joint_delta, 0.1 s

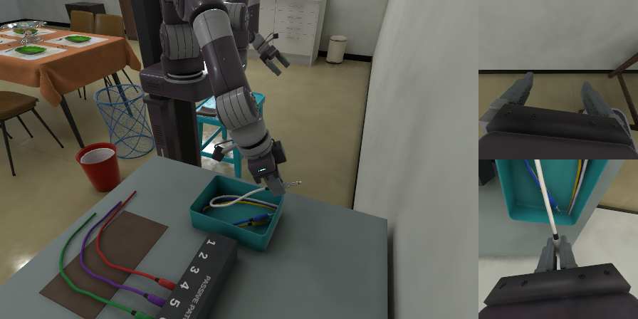R joints 45 18 67 47 34 47 -90, 449 -443 134, 35 23 -91, -39 92 8, 12. L joints 96 45 21 119 84 52 -13, 208 463 100, 79 -4 -61, -14 -98 -11, 94. Torso joints 740. Base. Camera 552 -912 559, -31 74 -59, 92 39 0

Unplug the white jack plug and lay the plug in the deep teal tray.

R513546454528480518404488 L500491525483499500502500 T502
